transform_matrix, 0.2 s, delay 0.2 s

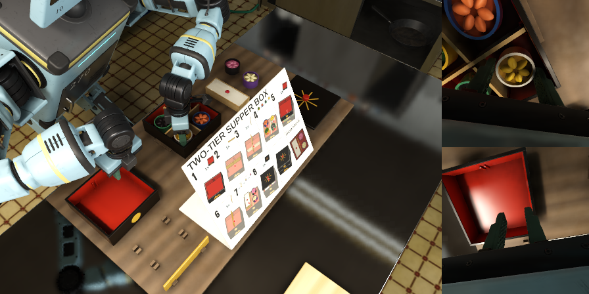R 427 -254 148, -18 3 -98, 17 99 0, 30. L 460 -18 53, 0 1 -100, 57 -82 -1, 61. Base. Camera 916 -600 1000, -28 51 -81, 88 48 0
right matrix: -0.970 0.167 -0.178 0.427 0.164 0.986 0.033 -0.254 0.181 0.003 -0.984 0.148; gripper: 0.030
left matrix: 0.820 0.572 0.005 0.460 0.572 -0.820 0.011 -0.018 0.010 -0.006 -1.000 0.053; gripper: 0.061
base: 0.000 0.000 0.000

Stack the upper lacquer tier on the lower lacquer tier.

right matrix: -0.970 0.167 -0.178 0.429 0.164 0.986 0.033 -0.243 0.181 0.003 -0.984 0.145
left matrix: 0.820 0.572 0.006 0.460 0.572 -0.820 0.011 -0.017 0.011 -0.006 -1.000 0.065
